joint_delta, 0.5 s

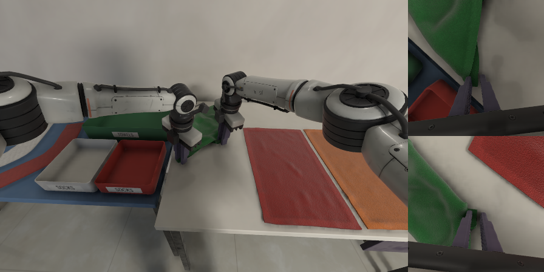R joints 93 2 -116 38 -69 69 -82, 653 -75 836, 14 6 -99, -89 -42 -15, 19. L joints 96 13 -109 73 93 -77 19, 552 85 835, 10 11 -99, -64 -75 -15, 19. Torso joints 316. Base. Head 0 41. Camera 153 0 1293, 75 0 -66, 0 -100 0

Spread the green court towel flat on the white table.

R514540493586474427546489 L509486479514463497536488 B500500500
